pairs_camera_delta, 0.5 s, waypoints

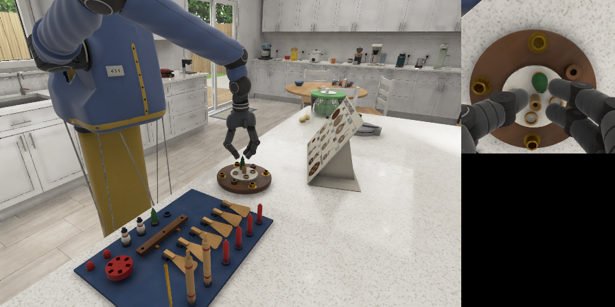R 44 -1 1024, 4 89 45, 95 -17 25, 19, tips 0 -21 176, 15 20 178, -15 20 178. Base. Camera 530, 0 -91 -42

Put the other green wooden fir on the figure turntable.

position x=-60 y=+11 z=-72 rotation rx=+0.2 ry=+0.1 rz=-0.1 grip=+4 thumb thumb_x=+0 thumb_y=-2 thumb_z=+0 index index_x=+0 index_y=+2 index_z=+0 middle middle_x=+0 middle_y=+2 middle_z=+0 | base forward=+0 left=+0 turn_left=+0.0
